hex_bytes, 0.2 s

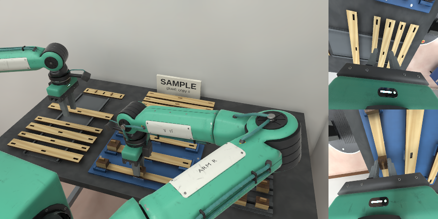R -90 688 602, 0 100 -1, 31 0 95, 24. L -349 603 806, 1 100 0, -30 0 -95, 34. Base. Camera 731, -1 60 80, 100 1 0

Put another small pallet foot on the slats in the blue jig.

8027FB835800800800FFF800800800800800800B14800800800
